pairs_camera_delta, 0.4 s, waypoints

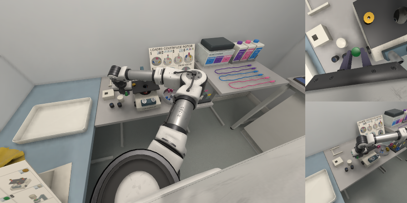R -184 -61 738, -1 34 94, 100 -3 3, 26. Base. Head -17 50. Camera 1450, 0 -64 -77

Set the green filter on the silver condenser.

position x=+49 y=-110 z=-84 rotation rx=+1.0 ry=-0.8 rz=-0.3 grip=-26 | head pan=+0.1 tilt=+0.0
